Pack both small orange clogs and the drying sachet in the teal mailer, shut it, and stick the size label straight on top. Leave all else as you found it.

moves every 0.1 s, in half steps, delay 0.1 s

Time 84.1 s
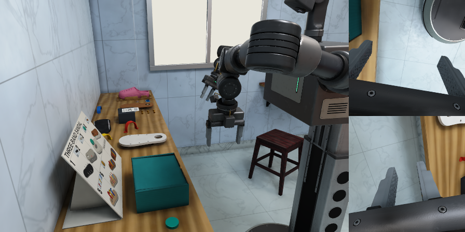C520 R543604600452586482416449482030e624549651 L541603450499600510599500513098e551515385

R523500526500508504500e561446493
R525500527500508504500e559460492
R527500528500508504500e560478488
R532502530498510504500
R550500549497516507500
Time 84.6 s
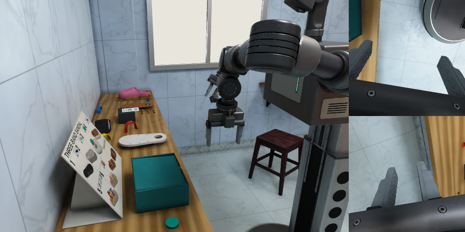C520 R549604607448584485417446488030e639540649 L541603449499600510599500513098e551515385

R571500570496522509500
R586500586494526513500e662524425
R590500588496526514500e648534414
R588502587496528514500e633538407
R581502582495526511500e611514412
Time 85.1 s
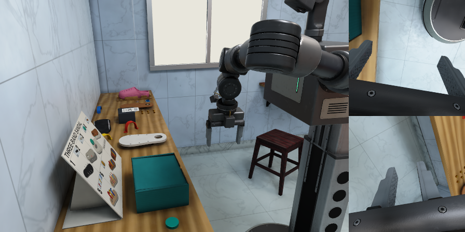C520 R567604625439579493421439505030e674546632 L541603449499600510599500513098e551515386

R561504559496520509500e564432443
R541500541497512505500e522358477
R529500529499508502500e494356495
R523500526499508502500e486400496
R522500523500508504500e485428493
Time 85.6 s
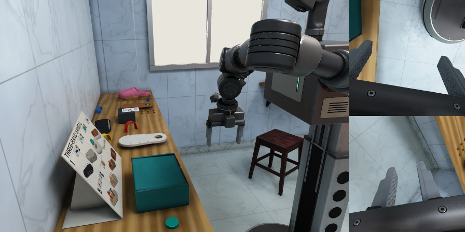C520 R579604637434575499426435517030e680523624 L541603449499600510599500514098e551515386

R524500524500508504500e485440495
R526500525498508504500e484448497
R541500541497512507500e480440495
R563502564498520510500e477438494
R583500582497526512500e483446490
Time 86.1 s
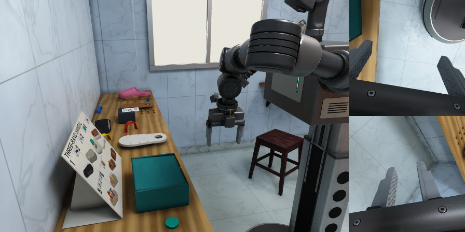C520 R587605645431572504431432525030e675508623 L541603449499600510599500513098e551515386

R589500589496528514500e493472492
R591500590496528514500e503496495
R589500589496526514500e511510496
R577500577497524512500e512516499
R558502560497518507500e511518501
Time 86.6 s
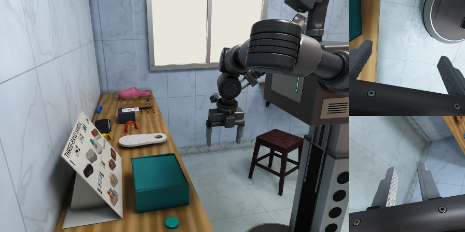C520 R608605667426565517445427541030e676506622 L541603449499599510599500513098e551515385

R534500536498512504500e507512499
R515500516e502506501
hold
hold
hold
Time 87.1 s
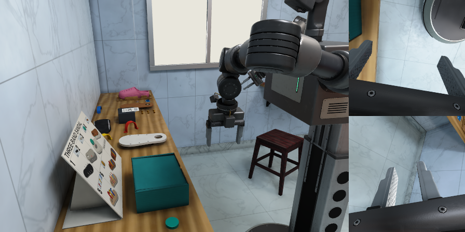C520 R614605673426563522450426545030e676508622 L541603449499600510599500514098e551515385

hold
B501500504
B502500511
B503500519
B504500526
L501500498 B505500532
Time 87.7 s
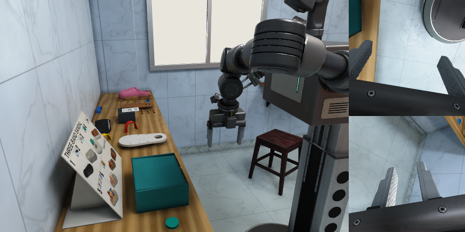C520 R607605672425563519449426544030e669508623 L542603446498600510599500517098e555515381

R498498499 B506500539
L501500498 B506500545
R498500499 B507500551
R499500497 B508500556
L501500498 B510501561
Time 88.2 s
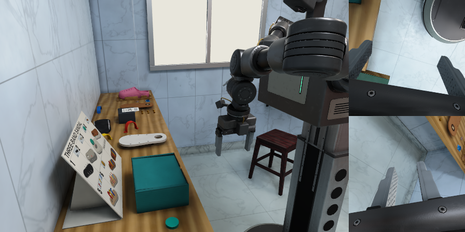C520 R576605663423563507443426535030e643508625 L548603430497600509595500532098e572515367

B511501566
R498498499 B511501570
B511501574
B512501578
R501500498 B513501581
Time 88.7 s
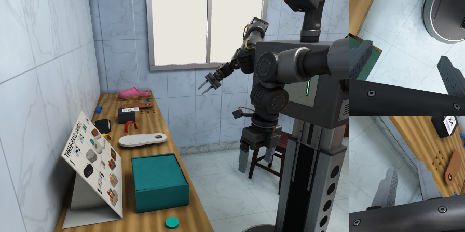C520 R529605640424563487436426519030e603508620 L562603407495600508583500555098e602515352

L501500498 B513501583
B513501585
B513501588
B513501587
B514501588
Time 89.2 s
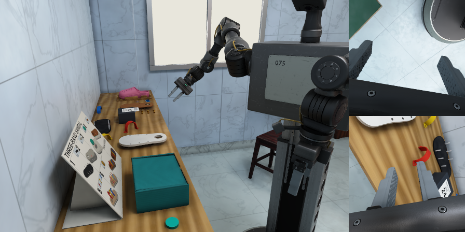C520 R484605597431563465433426499030e560508600 L586603385492600506562500578098e641515345

B514501587
B513501587
B513501586
B513501584
B512501580
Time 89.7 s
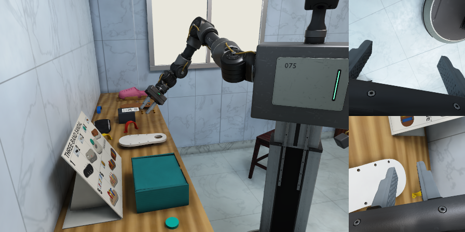C520 R453605540446563445436426478030e524508568 L616603371491600503535500594098e681515351

B512501578
B511501573
B511501570
B510501564
R501500503 B509501560
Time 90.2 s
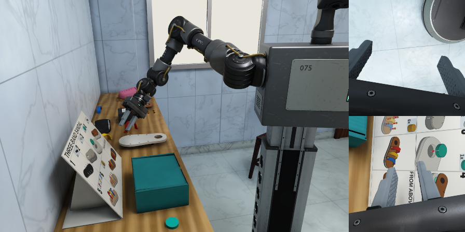C520 R442605487462563432445426461030e503508533 L644603367490599501508500600098e711515365

B508501554
B507501548
R498498504 B507501542
L498500499 B506501536
B505501529
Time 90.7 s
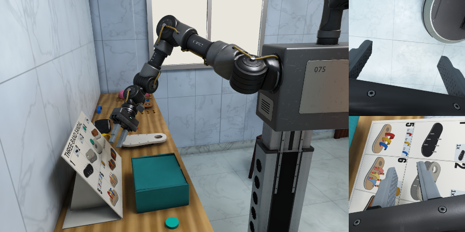C520 R443605450475563427453426452030e495508509 L663603369490599499490500600098e729515378

B503501523
R501500503 B502501516
R500500504 L499498502 B501501509
B499501502
R499500502 B493501495
